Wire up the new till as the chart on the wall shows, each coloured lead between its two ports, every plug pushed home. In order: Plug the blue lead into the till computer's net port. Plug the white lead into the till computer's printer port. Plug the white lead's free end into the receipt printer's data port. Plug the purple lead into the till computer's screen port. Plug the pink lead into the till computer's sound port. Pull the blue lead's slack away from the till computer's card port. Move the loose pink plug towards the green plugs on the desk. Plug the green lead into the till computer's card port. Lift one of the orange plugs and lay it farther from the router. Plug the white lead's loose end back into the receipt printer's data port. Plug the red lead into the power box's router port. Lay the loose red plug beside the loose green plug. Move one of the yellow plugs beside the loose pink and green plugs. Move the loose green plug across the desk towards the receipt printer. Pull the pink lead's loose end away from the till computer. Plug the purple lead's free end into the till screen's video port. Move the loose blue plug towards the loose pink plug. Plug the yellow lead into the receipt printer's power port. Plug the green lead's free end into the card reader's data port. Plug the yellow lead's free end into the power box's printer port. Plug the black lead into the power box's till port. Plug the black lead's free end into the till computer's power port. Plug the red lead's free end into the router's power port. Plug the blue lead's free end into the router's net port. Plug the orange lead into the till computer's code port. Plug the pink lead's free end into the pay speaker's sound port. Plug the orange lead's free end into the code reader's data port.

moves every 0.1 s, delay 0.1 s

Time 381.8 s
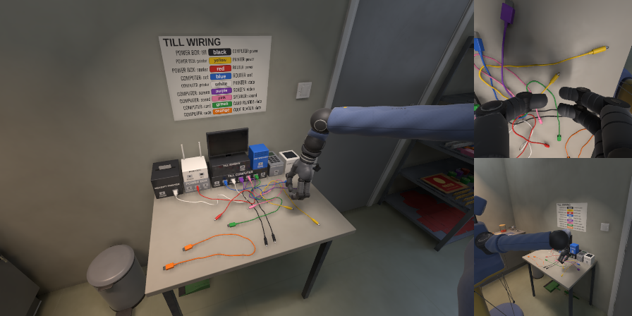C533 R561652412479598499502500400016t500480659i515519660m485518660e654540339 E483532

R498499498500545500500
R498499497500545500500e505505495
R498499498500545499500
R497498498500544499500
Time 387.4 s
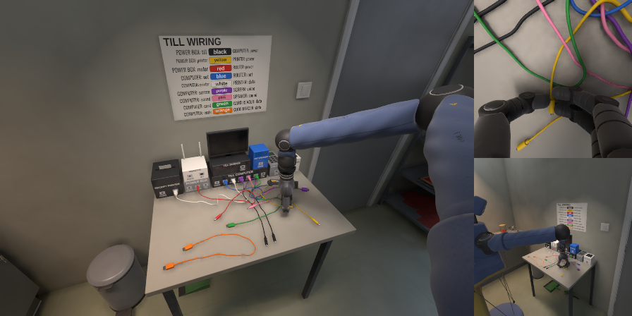C533 R558675414512599497527500596003t500484658i515507660m485512660e627539363 E483532

R500496499
R500493499500499500500
R499490499500495500500
R499488498500488500500t500504498i500496498
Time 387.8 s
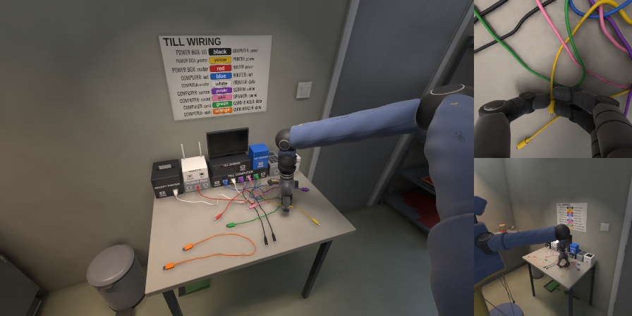C533 R559674414512599497525500597003t500484658i515508660m485512660e628539362 E483532

R499488498500478500500t500505498m500496498e503493497
R499491497500469500500e504491496
R499495497500461500500t500506497i500495497m500495497e504492496
R499497496500457500500e511503493
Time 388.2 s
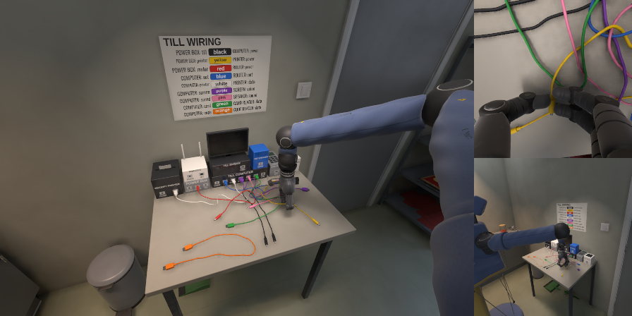C533 R558670413512599502489500599003t500485658i515508661m485512660e629535361 E483532

R499497496500455501500t500507497i500494497m500494497e515510491
R500498495499454500500e517509490
R499497497500454500500t500507496i500493496m500493497e513503491
R499498497500454500500t500508496
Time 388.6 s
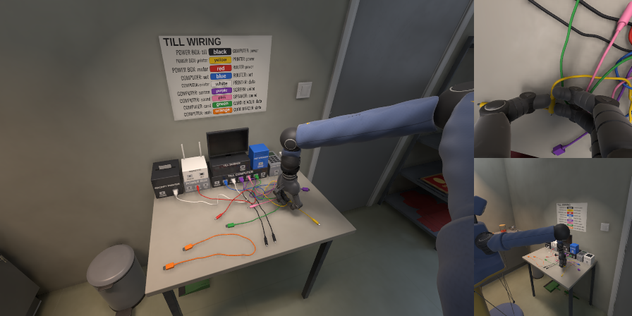C533 R558670413509599508430500572002t500485659i515508661m485512660e635537357 E483532

R499498496500454501500e515500488
R500497496500454501500t500509495i500491495m500492496e516499487
R500497497500454501500e513500489
R500497497500454500500t500510494m500491495
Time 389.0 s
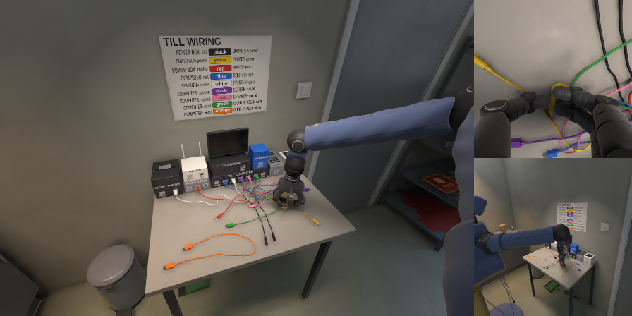C533 R558669412502599512401500513002t500485659i515508661m485512661e640536352 E483532

R500498497500454500500e512501490
R499498497500454501500t500511493i500490494m500490494
R500497497500455501500e507497493
R500497497500455501500
